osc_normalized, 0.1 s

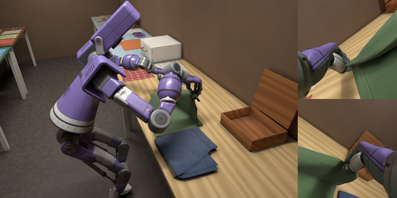R 549 -182 199, 21 -1 -98, 98 -1 21, 0, tips 17 36 125, 22 50 125, 8 49 126, -12 47 122. L 517 211 96, 21 0 -98, -98 1 -21, 1, tips 15 -36 125, 22 -52 126, 4 -53 126, -12 -47 122. Base. Camera -21 -1213 820, 24 84 -49, 95 -31 -5

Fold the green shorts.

[0.000, 0.000, 0.000, 0.000, 0.000, 0.000, 1.00, 0.000, 0.000, 0.000, 0.000, 0.000, 0.000, 0.000, 0.000, 0.000, 0.000, 0.000, 0.000, 0.000, 0.000, 0.000, 0.000, 0.000, 0.000, 1.00, 0.000, 0.000, 0.000, 0.000, 0.000, 0.000, 0.000, 0.000, 0.000, 0.000, 0.000, 0.000, 0.005, 0.000, 0.000]
